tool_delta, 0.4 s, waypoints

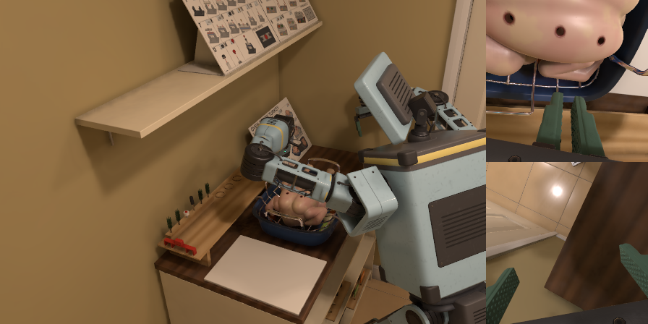R 535 871 1763, 19 96 -22, -98 16 -15, 110. L 73 886 1446, -16 97 -17, -48 -22 -85, 11. Base. Camera 1097, -3 49 87, 100 7 0

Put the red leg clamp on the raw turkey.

R500500500 L453613529507495499507 B500500500
